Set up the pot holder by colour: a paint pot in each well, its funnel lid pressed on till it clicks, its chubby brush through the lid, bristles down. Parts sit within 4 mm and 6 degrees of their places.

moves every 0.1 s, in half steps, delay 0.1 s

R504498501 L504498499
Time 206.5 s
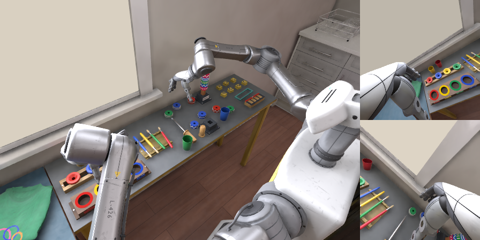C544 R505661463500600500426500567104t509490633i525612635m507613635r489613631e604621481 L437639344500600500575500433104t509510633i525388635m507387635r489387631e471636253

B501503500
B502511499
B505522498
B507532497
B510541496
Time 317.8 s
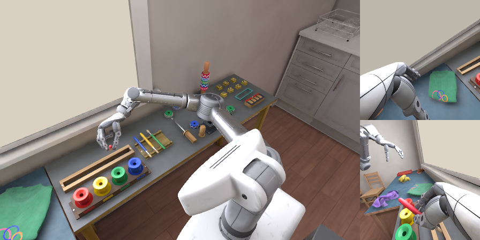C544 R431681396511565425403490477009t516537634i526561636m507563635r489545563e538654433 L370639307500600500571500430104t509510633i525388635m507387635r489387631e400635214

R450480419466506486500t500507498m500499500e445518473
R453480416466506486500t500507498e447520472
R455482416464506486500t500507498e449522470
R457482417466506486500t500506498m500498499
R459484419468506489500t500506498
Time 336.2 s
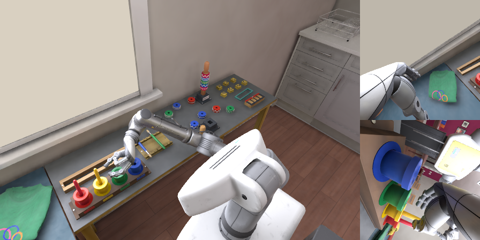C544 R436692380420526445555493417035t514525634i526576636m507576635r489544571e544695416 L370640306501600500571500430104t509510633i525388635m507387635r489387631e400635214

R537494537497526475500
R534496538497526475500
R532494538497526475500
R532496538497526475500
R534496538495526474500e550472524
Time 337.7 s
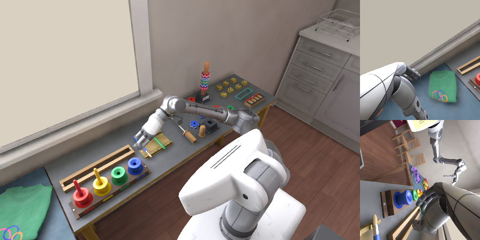C544 R462692414440580498470475408035t514525634i526576636m507576635r489544571e581674431 L370639307500600500571500430104t509510633i525388635m507387635r489387631e400636214

R530496540498526473500
R530496540498526473500e514456511
R530496540497526475500e510456510
R530496541497526475500
R530498541500526473500
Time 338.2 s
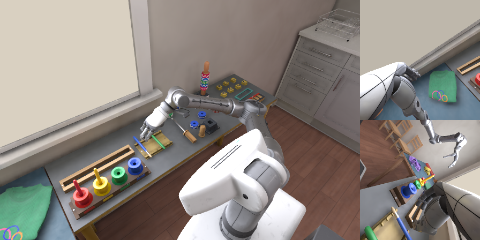C544 R470692425463592508443484419035t514525634i526576636m507576635r489544571e586662434 L370639307500600500571500430104t509510633i525388635m507387635r489387631e400636214

R528502541500526473500
R526520539497526475500
R523540534499522479500
R518560522499516485500
R510570510500508492500
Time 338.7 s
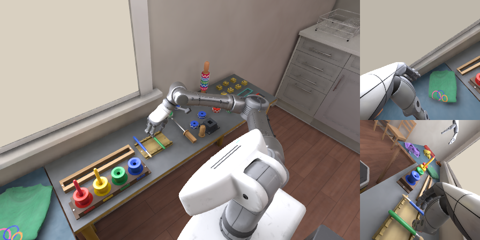C544 R478699436487598512424498435035t514525634i526576636m507576635r489544571e587656435 L370639307500600500571500430104t509510633i525388635m507387635r489387631e400636214

R505558503501504496500
R502536500
R502516498
R502504498
hold
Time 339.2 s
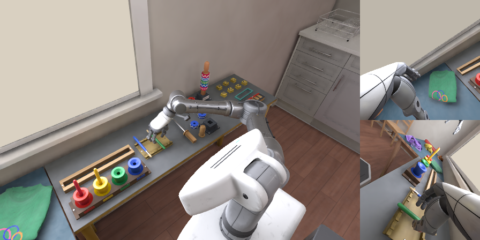C544 R479710437490599512422500437035t514525634i526576636m507576635r489544571e587662434 L370639307500600500571500430104t509510633i525388635m507387635r489387631e400636214

hold
hold
hold
R500498498
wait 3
R502512498t500503500i500496500m500497500
R502524498t501504500i500494500m500495500
R500530500t501504500i500494500m500495500
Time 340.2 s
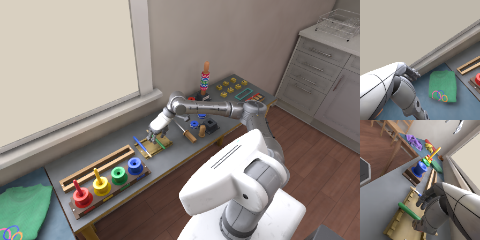C544 R479712437490599512422500437031t515527634i526574636m507575635r489544571e587662434 L370639307500600500571500430104t509510633i525388635m507387635r489387631e400636214

R500528500t501504500i500494500m500495500
R502516498i500494500m500495500
R504504499500500500500t500503501i500494500m500495500
R502498498t500503501i500494500m500495500
Rt501504500i500494500m500495500
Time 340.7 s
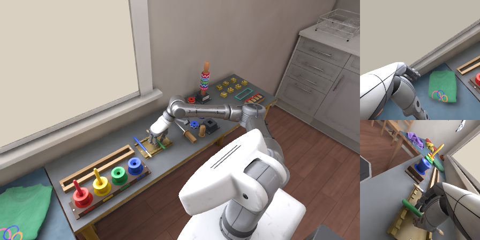C544 R479717437490599512422500437017t515532634i526564636m507567635r489544571e587665433 L370639307500600500571500430104t509510633i525388635m507387635r489387631e400636214

Rt501506500i500494500m500495500
Rt501506500i500497500m500495500
Rt500501500i499499499m500495500
Rt501505498i499495498m500499499
Rt501509497i499493498m499498498r500500498
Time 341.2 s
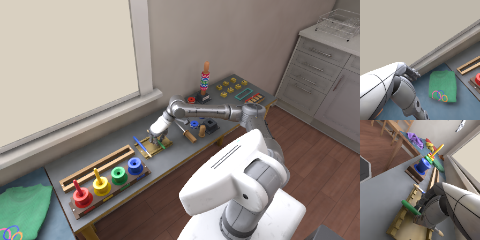C544 R479717437490599512422500437010t516535635i526561636m507561636r489544571e587665433 L370639307500600500571500430104t509510633i525388635m507387635r489387631e400636214

Rr500500497
R502490500t501508498r500500497
R502476500t501507498m500497499r500500497
R502454498t501507498r500500497
R502430498
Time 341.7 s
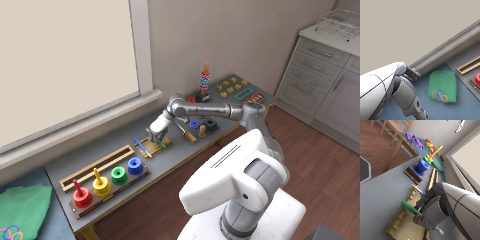C544 R479714437490599512422500437009t516535635i527560636m507562635r489544567e587664433 L370639307500600500571500430104t509510633i525388635m507387635r489387631e400636214

R497420493496500499500t501508498r500501498
R492430488490504498500
R484446480480508496500
R477464472471512493500
R473476465467514491500e464498506
